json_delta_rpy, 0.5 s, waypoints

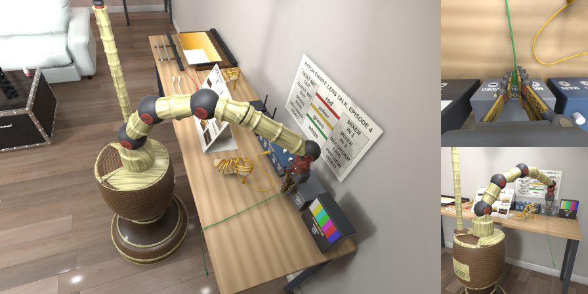R 728 -247 914, 0 -1 -100, -25 97 -1, 9. Base. Camera 300 -793 1854, 12 65 -75, 99 -9 8

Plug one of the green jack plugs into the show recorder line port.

{"arm": {"position": {"x": -1.7, "y": 0.2, "z": 0.1}, "rotation": {"roll": 0.1, "pitch": 0.2, "yaw": 0.1}, "grip": 0.00}, "base": {"forward": 0.1, "left": 0.0, "turn_left": 0.0}}
